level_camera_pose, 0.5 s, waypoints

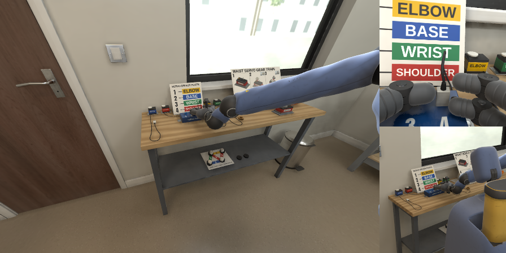R 69 337 743, -16 21 96, 99 -2 17, 16, tips 0 -20 159, 15 20 160, -15 18 160. Base. Head -2 32. Camera 396, 0 54 84, 100 0 0
R517584436484521596599498517016t500500500i500500500m500500500 B500500500 E500500

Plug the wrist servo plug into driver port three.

R518583434484521596599498517015i500498500m500501500
